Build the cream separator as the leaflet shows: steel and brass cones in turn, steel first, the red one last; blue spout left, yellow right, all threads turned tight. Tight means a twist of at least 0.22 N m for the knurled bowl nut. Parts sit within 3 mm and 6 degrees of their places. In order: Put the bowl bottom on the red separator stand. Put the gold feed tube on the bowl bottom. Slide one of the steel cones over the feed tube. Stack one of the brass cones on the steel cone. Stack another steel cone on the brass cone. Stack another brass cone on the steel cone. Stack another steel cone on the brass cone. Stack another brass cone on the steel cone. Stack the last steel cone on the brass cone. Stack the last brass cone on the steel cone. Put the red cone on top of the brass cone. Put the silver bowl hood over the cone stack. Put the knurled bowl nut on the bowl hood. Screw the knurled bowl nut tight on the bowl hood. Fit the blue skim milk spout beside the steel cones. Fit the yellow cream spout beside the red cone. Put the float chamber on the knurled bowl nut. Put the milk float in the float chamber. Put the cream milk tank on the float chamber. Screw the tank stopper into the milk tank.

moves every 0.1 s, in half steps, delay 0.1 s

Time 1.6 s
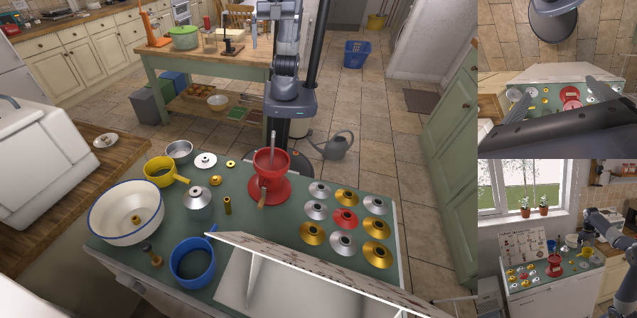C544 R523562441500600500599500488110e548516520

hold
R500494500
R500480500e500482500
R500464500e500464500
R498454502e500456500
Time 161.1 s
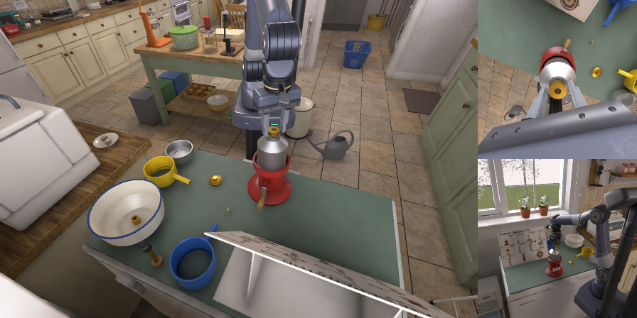C544 R518596371500600500406500466041e512505449

R498500502500406500500
R498500502500398500500
R500498502500396500500
R500498500500396500500
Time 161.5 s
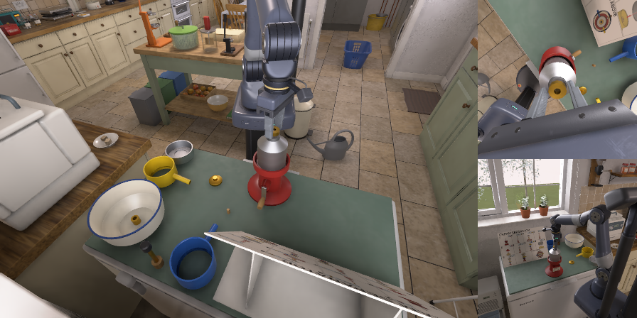C544 R518596371500600500449500414041e512505449

R498498500500396500500
R498500502500396500500
R498500502502398500500
R498498502502396500500
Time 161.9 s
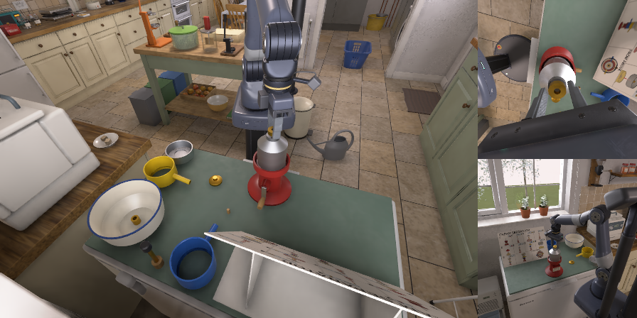C544 R518596371500600500525500403041e512505449

R498498500500396498500
R500498502500398498500
R500500502500398500500
R498500502500396500500
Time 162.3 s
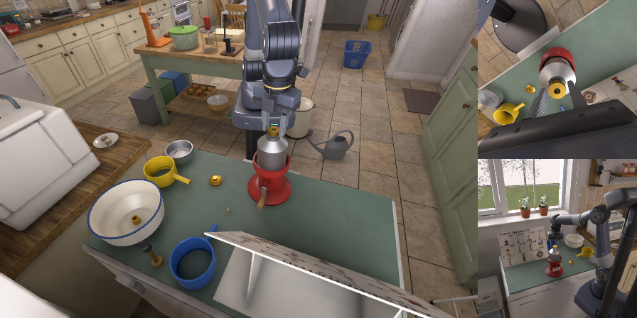C544 R518596371500600500586500449041e512505449

R498498500500396500500
R498498500500396500500
R500500502500396500500
R500500502500398500500
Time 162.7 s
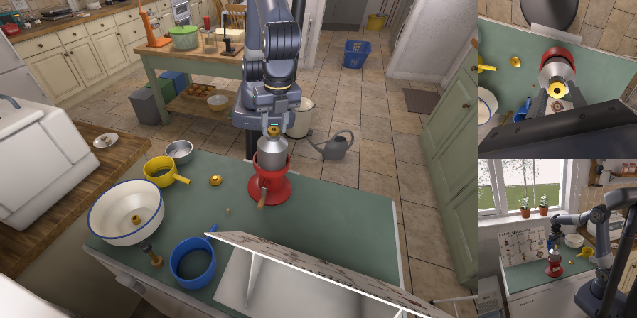C544 R518596371500600500597500526041e512505449

R498498502502398500500
R498498502502398500500
R498500500500396500500
R498500500500396498500
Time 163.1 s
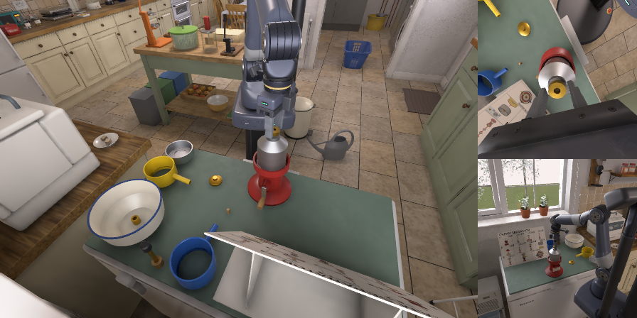C544 R518596371500600500551500586041e512505449

R498498502500396498500
R498498502500398500500
R500498502500396500500
R500498500500398500500
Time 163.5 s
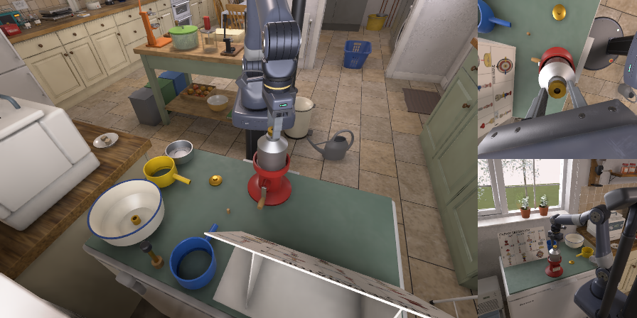C544 R518596371500600500484500599041e512505449

R498500500500398500500
R498500502500396500500
R498498502500420498500
R500498502500462498500
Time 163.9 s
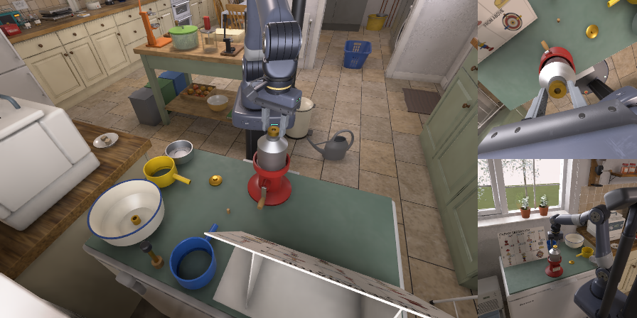C544 R518596371500600500419499559041e512505449

hold
hold
R498500500500500500460
R498500500500500500460
R498498502500500500460
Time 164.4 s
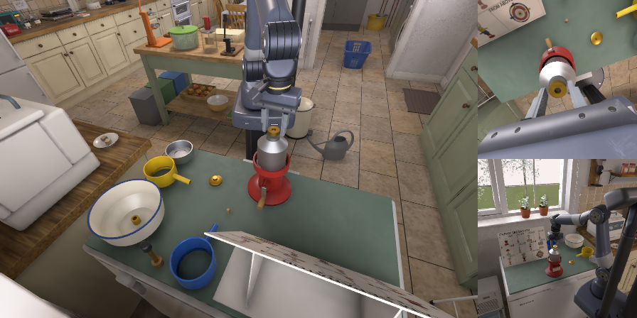C544 R518596371500600500410500544041e512505449

hold
hold
hold
R500498502500508500500
R500498502500544500500
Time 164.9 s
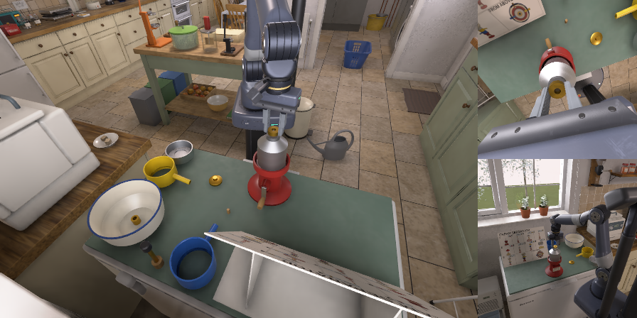C544 R518596371500600500410500544030e512505449

R500498502498582500500
R500498502498602500500
R500498502500604500500
R500498502500602500500
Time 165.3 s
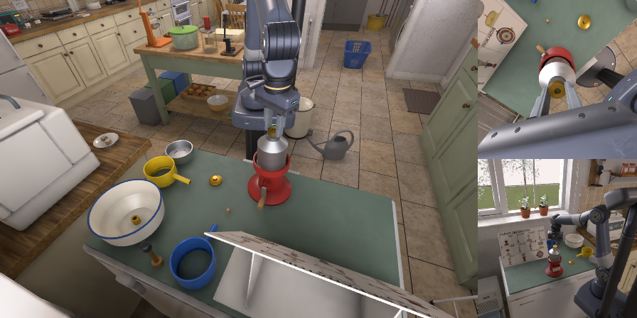C544 R518596371500600500444500583030e512505449

R500498502500604502500
R500498502500606502500
R500498500500604502500
R500498500500604500500
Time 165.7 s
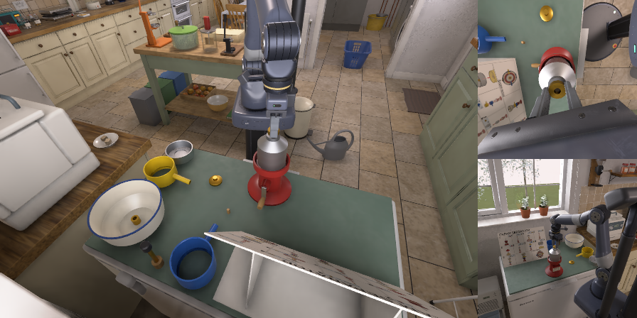C544 R517596371500600500519500598030e512505449

R500498500500604500500
R500498500500604502500
R500498500500604502500
R500498500500602500500
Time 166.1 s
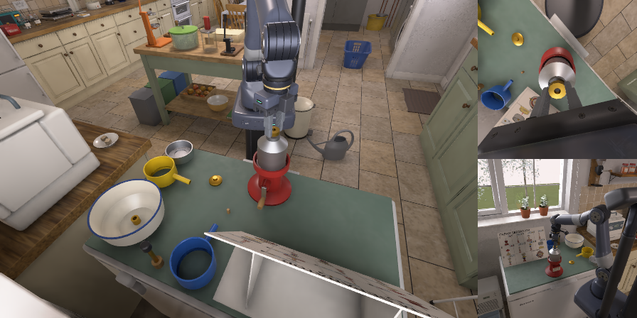C544 R518596371500600500583500556030e512505449

R500498500500604500500
R500498500500602502500
R500498500500604502500
R500498500500604502500
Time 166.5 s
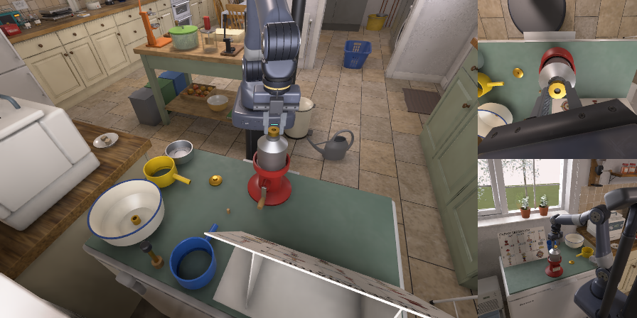C544 R518596371500600500598500481030e512505449

R500498500500602502500
R500498500500602502500
R500498500500604502500
R500498500500604502500
